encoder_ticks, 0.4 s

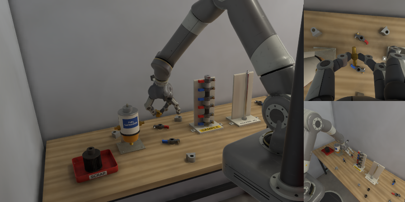R joints -1 29 11 107 -39 30 128, 678 71 144, 37 -7 -92, -17 -99 1, 15, tips 0 -20 175, 30 106 172, 0 18 178, -30 96 176. Torso joints 751. Camera -330 645 642, 82 -44 -36, -49 -87 -6
2033,2383,2171,3269,1602,2389,3507,15,0,-20,175,30,106,172,0,18,178,-30,96,176,751

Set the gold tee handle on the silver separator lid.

2132,2330,2305,3256,1674,2452,3238,0,0,0,166,30,108,171,0,-14,162,-30,94,176,751
